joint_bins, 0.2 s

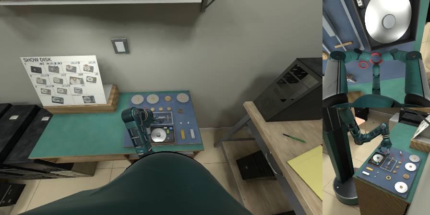R joints -32 12 118 -39 -108 -132, 416 134 909, 1 0 -100, -82 58 0, 28, tips 0 -23 136, 19 11 137, -19 11 137. Torso joints 690. Base. Head 7 54. Camera 102 8 1576, 58 7 -81, 12 -99 0

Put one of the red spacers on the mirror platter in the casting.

143 112 151 134 130 114 22 128 128 128 128 128 128 128 128 128 128 128 128 128 128 128
